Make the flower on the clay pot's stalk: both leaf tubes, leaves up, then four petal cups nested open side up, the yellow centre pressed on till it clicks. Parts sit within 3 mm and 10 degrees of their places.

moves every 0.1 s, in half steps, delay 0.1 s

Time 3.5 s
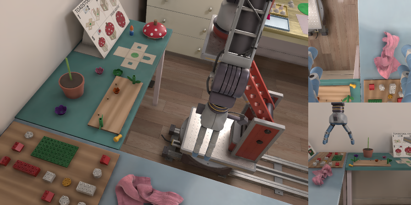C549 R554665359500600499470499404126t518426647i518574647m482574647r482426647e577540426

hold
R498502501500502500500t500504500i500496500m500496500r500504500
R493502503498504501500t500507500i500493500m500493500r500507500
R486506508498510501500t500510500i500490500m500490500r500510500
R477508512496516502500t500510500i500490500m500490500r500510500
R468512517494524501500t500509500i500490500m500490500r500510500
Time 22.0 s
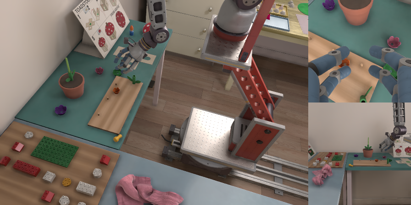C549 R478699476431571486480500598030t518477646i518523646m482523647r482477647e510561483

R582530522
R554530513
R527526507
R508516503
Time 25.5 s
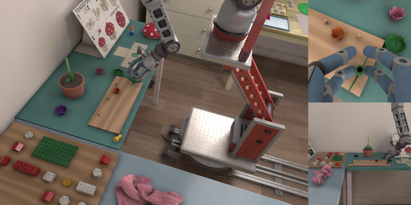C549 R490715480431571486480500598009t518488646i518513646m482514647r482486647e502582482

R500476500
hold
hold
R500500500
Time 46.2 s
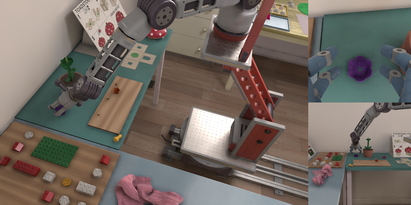C549 R411718429434571526536500593065t518459647i518540647m482541647r482460647e511610448

R493530503
R493526503t500502500i500498500m500498500r500502500
R495518502i500497500r500503500
R496514502t500503499i500496499m500496499r500504499
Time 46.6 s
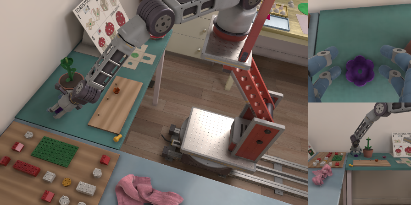C549 R409724429434570526536500593065t518460647i518540647m482541647r482460647e511617449

R498508501t500502500i500498500m500498500r500502500
Rt500503500i500496500m500496500r500504500
Rt500501500i500501500m500499500r500499500
Rt500501500i500499500m500498500r500501500
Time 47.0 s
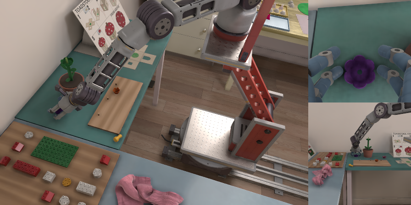C549 R408726430434570526536500593057t518463647i518536647m482537647r482464646e511620449

Rt500504500i500496500m500496500r500504500
Rt500505500m500495500
Rt500505500i500495500m500495500r500505500
Rt500505500i500495500m500495500r500505500
Rt500503499i500496499m500496499
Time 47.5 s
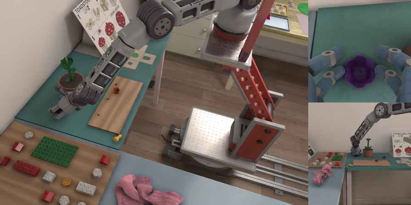C549 R408726430434570526536500593049t518468647i518533647m482532647r482467646e511620449

Ri500497499m500496499
Rt500502499i500496499m500496499r500504499
R500498500t500502500
R500488500i500498500
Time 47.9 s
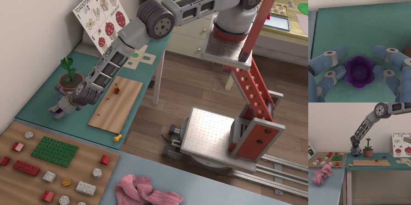C549 R408726430434570526536500593041t518471646i518528646m482529646r482470647e511619449

R500478500r500503500
R500470500t500498501i500502501m500501501r500500501
R500474500t500498501
R500482500
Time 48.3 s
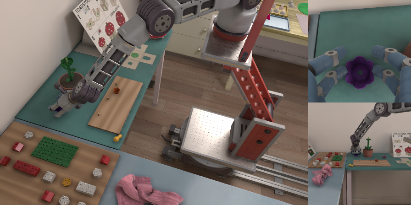C549 R408722430434570526536500593039t518472646i518527646m482528646r482471646e511616449

R500494500
R500498500i500501500
hold
hold
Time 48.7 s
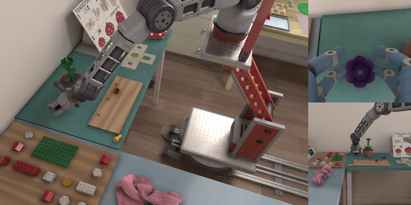C549 R408720430434570526536500593042t518471647i518529647m482530647r482470647e511613449

Rm500499499
R500494500m500498499
R500482500500498500500r500502500
R500458504
R501432508500496500500r500502499
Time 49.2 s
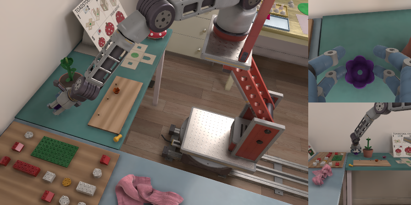C549 R408718430434570526536500593042t518471647i518529647m482529646r482470647e511611449

R502408514500494500500
R505392520499492498500
R508386527499492498500
R509384531500494500500
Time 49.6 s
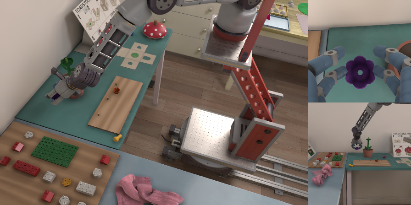C549 R409702432433570523532500595042t518471647i518529647m482529646r482471646e511593451

R510390537500494500500
R510392546500494500500m500498500
R513400558501492497500
R518412569501492497500r500501500
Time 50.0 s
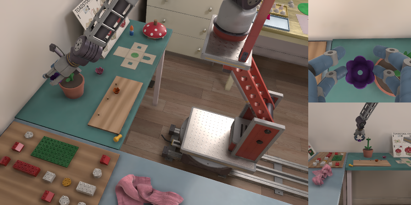C549 R411679439431570519527500596042t518471647i518529647m482529646r482471646e514570458

R520440579500494500500
R522472582500496500500
R519498571500496500500
R514508551
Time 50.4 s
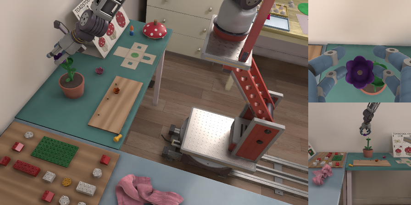C549 R415666454431570516523500597042t518471647i518529647m482529647r482471646e518554468

R509510529500498500500m500499500
hold
hold
R500500500
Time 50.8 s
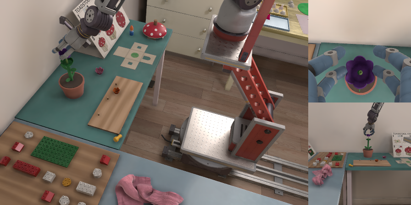C549 R417668461431570515521500598042t518471647i518529647m482529647r482471646e518552473

hold
hold
R498506501
R497512503
R497516503
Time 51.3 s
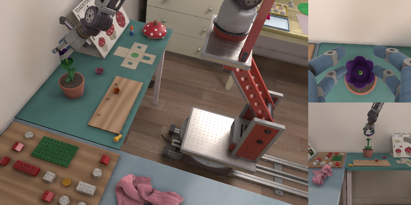C549 R417668461431570515521500598042t518471647i518529647m482529647r482471646e518553472

R499514503m500499500
R500516500
R500518500r500501501
R500524500
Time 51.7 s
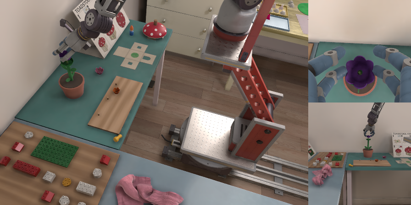C549 R416672462431570515521500598042t518471647i518529647m482529647r482471646e517555472

R500528500
R500526500r500502500
R500518500r500502499
R500508500
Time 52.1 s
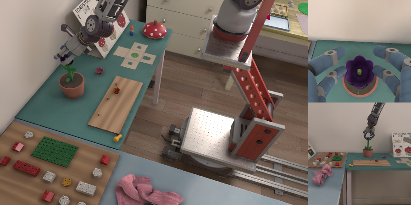C549 R416677462431570515521500598042t518471647i518529647m482529647r482470648e515558472

hold
hold
hold
Rt500497500i500503500m500503500r500498500
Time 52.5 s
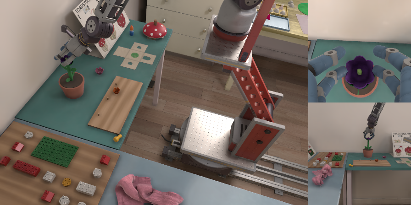C549 R416677462431570515521500598042t518471647i518529647m482529647r482471647e514559472

Rt500493500i500507500m500507499r500493499
Rt500491500i500509500m500511499r500489499
Rm500508500
Rm500504500r500495500
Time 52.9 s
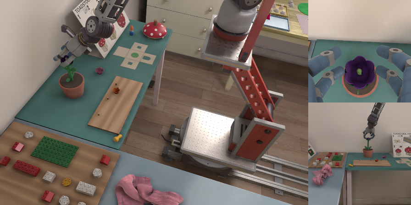C549 R416677462431570515521500598056t518463647i518536647m482536646r482464646e514559472

Rr500499501
hold
hold
R504490498500502500500r500501500
R509476500500504500500
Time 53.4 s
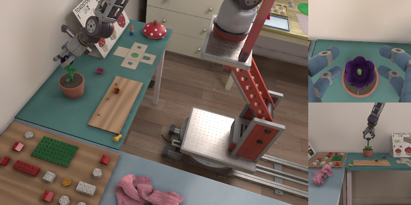C549 R416677462431570515521500598061t518462647i518538647m482539646r482461647e514559472

R520460511500506500500
R532456527500510500500t500502500i500498500m500498500r500502500
R546468549500514500500i500497500m500497500r500503500
R555492565502516499500t500503500i500496500m500496500r500504500
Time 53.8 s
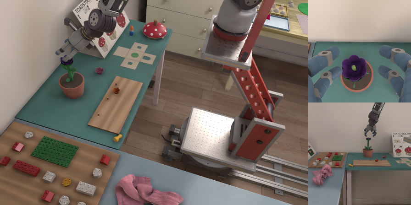C549 R421670465431570518526500596059t518462647i518538647m482538646r482462647e518553472

R560528574501516497500t500501500i500499500m500499500r500501500
R559554572499516498500t500501500r500501500
R553576568500518500500
R548584562500518500500
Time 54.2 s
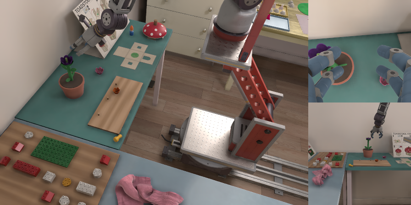C549 R433676480434571526537500593056t518464647i518536647m482536646r482464647e519549477

R542592554502518499500
R537596553502518499500
R532602547502516499500
R528602542500516500500
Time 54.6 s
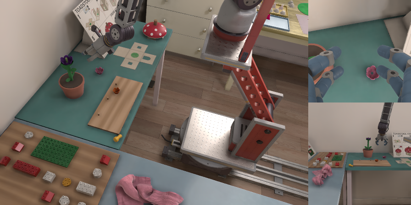C549 R441694491438571534548500588056t518464647i518536647m482536646r482464647e512560478

R522596534500516500500
R515584528500514500500
R506562519500510500500
R503540512500506500500
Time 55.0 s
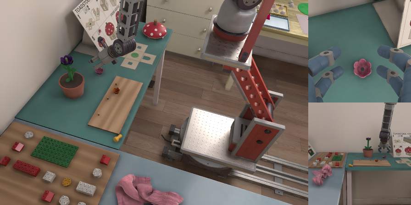C549 R445713498442571540556500583056t518464647i518536647m482536646r482464647e505576478

R500518504
hold
hold
hold
R498508501
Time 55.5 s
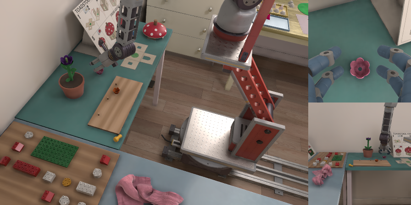C549 R445716499443571541558500582056t518464647i518536647m482536646r482464647e503581478

R496518502
R494530505
R494532505
R492530506
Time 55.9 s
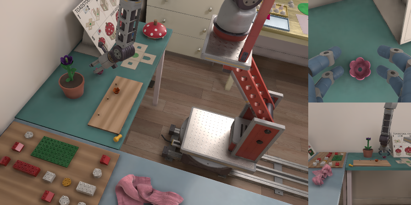C549 R444720500443571541558500582056t518464647i518536647m482536646r482464647e502584479

R495526504t500502500i500498500m500498500r500502500
R495520504i500497500r500503500
R496514502t500504499i500494499m500494499r500506499
R498506501t500502500i500498500m500498500r500501500
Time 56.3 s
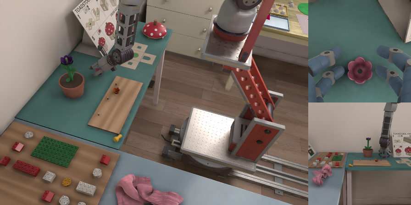C549 R443725500443571541558500582052t518466647i518534647m482535646r482466647e501589479

R500502500t500501500
Rt500501500i500499500m500500501r500501500
Rt500505500i500495500m500496500r500505500
hold
Rt500505500m500495500r500505500
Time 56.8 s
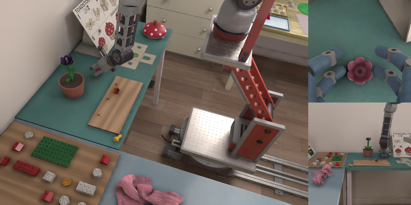C549 R443726500443571541558500582046t518469647i518531646m482532646r482469647e500590480

Rt500504500i500496500m500496500r500504500
Rt500501500i500500501m500499500r500501500
Rt500503499i500495499m500495499r500505499
hold
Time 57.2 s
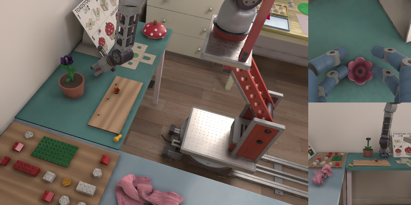C549 R443726500443571541558500582037t518474647i518527647m482528646r482473647e500590480

R500498500t500503499i500495499m500495499r500506499
R500488500t500502500
R500478500
R500470500
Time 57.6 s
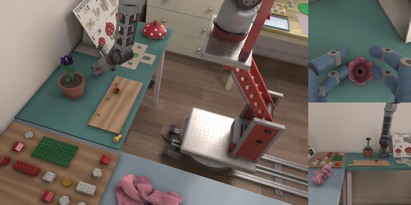C549 R443724500442571541558500582029t518477646i518522646m482527646r482475646e501589480

R500472500t500498501i500503501m500497501r500501500
R498482501
R500494500
Rm500496499r500501500
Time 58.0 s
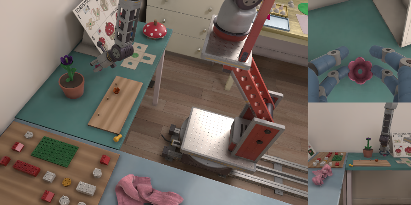C549 R443720500442571541558500582032t518476647i518524646m482527647r482474647e502584480

Rm500496499
Rm500496499r500502500
Rm500496499
R499494498r500503499
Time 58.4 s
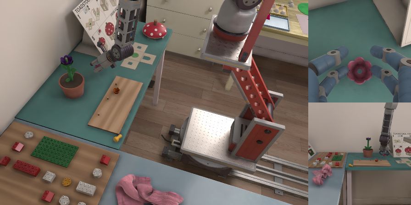C549 R443720500442571541558500582033t518476647i518524647m482526647r482473647e502584480

R495486494500498500500m500496499r500504499
R490468487500494500500m500496499
R484450479500492500500r500505499
R480428470500488500500
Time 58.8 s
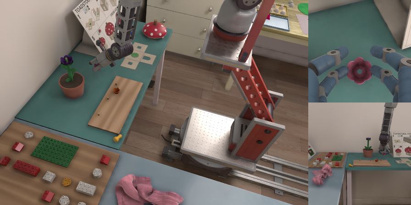C549 R441716499442571540556500583033t518476647i518524647m482526647r482473647e502582480

R475414463500486500500
R474404461500484500500m500495499r500505499
R472402458500484500500r500506499
R472404458500482500500
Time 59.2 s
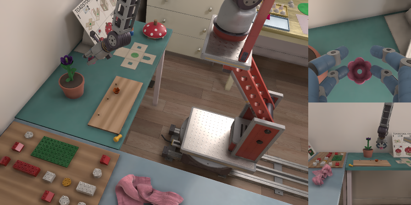C549 R437698491438571534547500588033t518476647i518524647m482526647r482473647e507568479

R469406455500482500500r500506498
R468408453500484500500r500506498
R465410448498484501500
R461418443498482501500
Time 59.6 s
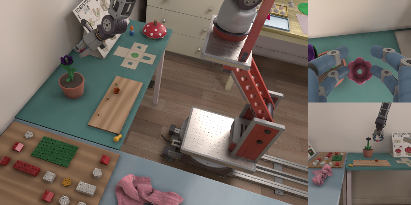C549 R431680482434571526537499593033t518476647i518524647m482526647r482474647e515555478

R455428435500482500500r500506499
R454450431500484500500m500494498
R456474432500486500500
R463496447500490500500r500507499
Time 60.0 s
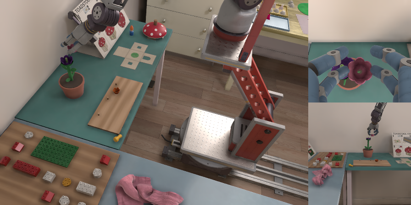C549 R422667469432571519526500597033t518476647i518524647m482525647r482474647e520548476

R473506459500492500500
R486506478
Rr500507498
hold
